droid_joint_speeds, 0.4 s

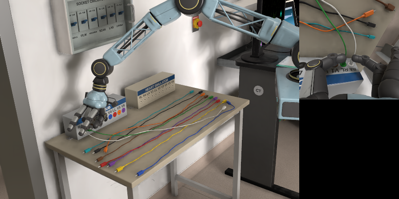R joints 5 63 17 69 -3 38 -72, 945 133 57, 19 24 -95, 21 94 27, 13, tips 0 -19 158, 30 121 160, 0 17 160, -30 121 160. Torso joints 568. Base. Camera 260 1490 799, 27 -88 -38, -96 -27 -6

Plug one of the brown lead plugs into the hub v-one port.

[-0.05, -0.05, 0.19, 0.05, -0.33, 0.22, -0.71, 0.90, 0.000, 0.000, 0.000, 0.000, 0.004, -0.003, 0.000, 0.000, 0.000, 0.000, 0.000, 0.000, 0.000, 0.000, 0.000, 0.000]
